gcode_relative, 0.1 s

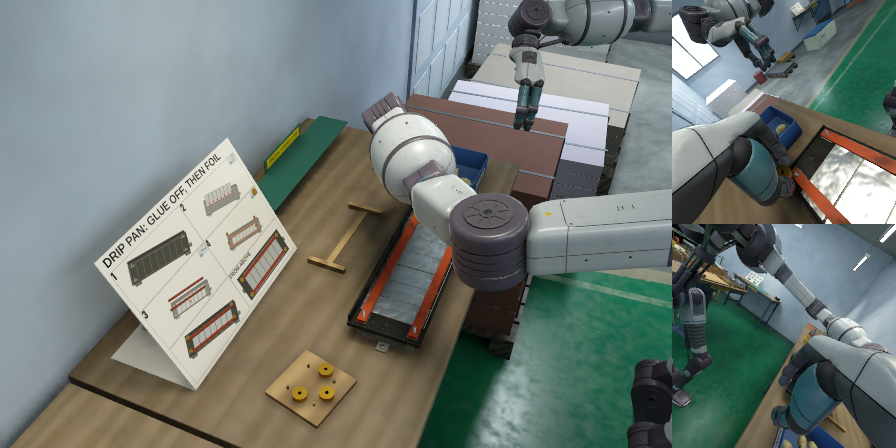R 547 -290 189, -6 28 -96, -17 94 28, 35, tips 21 31 153, 29 85 155, 6 86 155. L 725 -65 87, 0 1 -100, 37 93 1, 17, tips 21 -38 153, 30 -75 155, 6 -76 154. Base. Camera 425 1113 962, 31 -71 -64, -92 -40 0

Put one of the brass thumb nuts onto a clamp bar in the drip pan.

T1 G91 G1 X0.0 Y0.0 Z0.0 A0.0 B0.0 C0.0 S34.5
T2 G91 G1 X-1.3 Y0.3 Z-2.8 A0.0 B0.0 C0.0 S2.1
